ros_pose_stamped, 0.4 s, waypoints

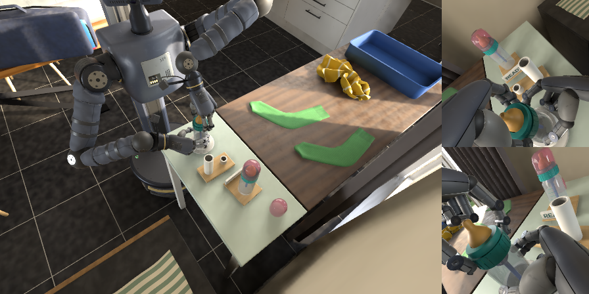R 397 -1 77, -24 90 -37, 97 26 0, 52, tips 15 13 124, 24 80 126, 6 80 125, -10 40 63, -21 40 56. L 396 6 140, -7 0 -100, -100 0 7, 52, tips 17 -12 124, 23 -80 125, 6 -79 125, -10 -43 55, -22 -42 51. Base. Camera 868 -313 825, -41 38 -83, 62 78 5
right_pose: {position: {x: 0.3968, y: -0.0010, z: 0.0773}, orientation: {x: -0.506, y: -0.656, z: -0.340, w: 0.445}}
right_gripper: {position: 0.0522}
right_thumb: {thumb_x: 0.0150, thumb_y: 0.0129, thumb_z: 0.1244}
right_index: {index_x: 0.0235, index_y: 0.0804, index_z: 0.1255}
right_middle: {middle_x: 0.0064, middle_y: 0.0798, middle_z: 0.1250}
right_ring: {ring_x: -0.0097, ring_y: 0.0401, ring_z: 0.0627}
right_little: {little_x: -0.0208, little_y: 0.0397, little_z: 0.0564}
left_pose: {position: {x: 0.3957, y: 0.0063, z: 0.1405}, orientation: {x: 0.705, y: -0.708, z: -0.026, w: 0.027}}
left_gripper: {position: 0.0522}
left_thumb: {thumb_x: 0.0167, thumb_y: -0.0125, thumb_z: 0.1243}
left_index: {index_x: 0.0230, index_y: -0.0798, index_z: 0.1255}
left_middle: {middle_x: 0.0065, middle_y: -0.0794, middle_z: 0.1249}
left_ring: {ring_x: -0.0104, ring_y: -0.0434, ring_z: 0.0554}
left_little: {little_x: -0.0219, little_y: -0.0416, little_z: 0.0508}
base: {forward: 0.0000, left: 0.0000, turn_left: 0.000}

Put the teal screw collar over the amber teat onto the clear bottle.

right_pose: {position: {x: 0.3972, y: -0.0012, z: 0.0773}, orientation: {x: -0.506, y: -0.656, z: -0.340, w: 0.446}}
right_gripper: {position: 0.0372}
right_thumb: {thumb_x: 0.0161, thumb_y: 0.0350, thumb_z: 0.1208}
right_index: {index_x: 0.0225, index_y: 0.0688, index_z: 0.1241}
right_middle: {middle_x: 0.0062, middle_y: 0.0682, middle_z: 0.1228}
right_ring: {ring_x: -0.0097, ring_y: 0.0401, ring_z: 0.0592}
right_little: {little_x: -0.0207, little_y: 0.0397, little_z: 0.0540}
left_pose: {position: {x: 0.3958, y: 0.0061, z: 0.1383}, orientation: {x: 0.370, y: -0.928, z: -0.032, w: 0.017}}
left_gripper: {position: 0.0371}
left_thumb: {thumb_x: 0.0160, thumb_y: -0.0362, thumb_z: 0.1204}
left_index: {index_x: 0.0215, index_y: -0.0671, index_z: 0.1238}
left_middle: {middle_x: 0.0067, middle_y: -0.0682, middle_z: 0.1228}
left_ring: {ring_x: -0.0106, ring_y: -0.0437, ring_z: 0.0552}
left_little: {little_x: -0.0215, little_y: -0.0416, little_z: 0.0507}
base: {forward: 0.0001, left: 0.0000, turn_left: 0.000}
